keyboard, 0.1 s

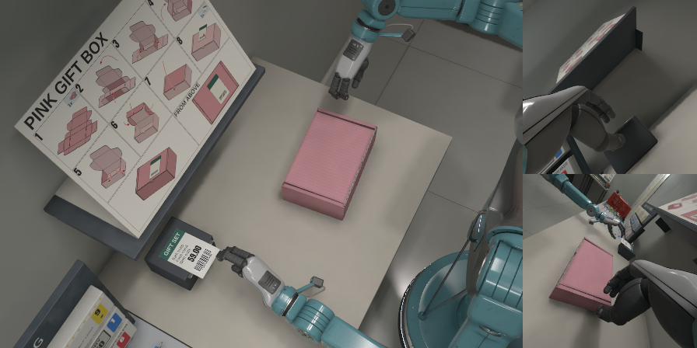R 127 1226 886, 0 100 -3, -68 -2 -73, 26, tips 15 27 124, 21 66 125, 4 70 125. L -151 1291 487, -72 52 46, 40 85 -33, 34, tips 15 -22 124, 21 -70 125, 4 -71 125. Base. Camera 1377, -6 88 48, 100 7 0

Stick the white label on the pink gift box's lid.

R> r1 w1 q1 z4 L> a1 f2 s4 i1 q1 j1 x3 thumb 0 7 1 index 1 -3 0
